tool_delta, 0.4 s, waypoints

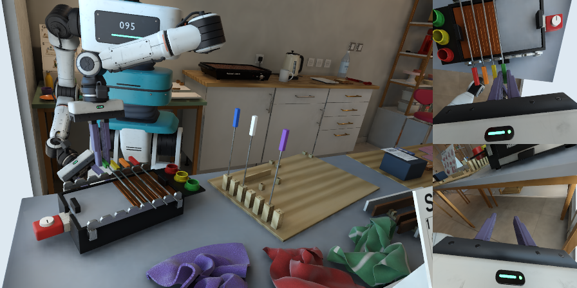R -310 565 828, 84 39 -39, -54 43 -73, 50. L -274 379 705, 11 98 -14, -76 -1 -65, 11. Base. Camera 1241, 4 38 92, 99 -11 0

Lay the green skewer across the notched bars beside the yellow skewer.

R501501500500500500500 L498500510500500500489 B500500501
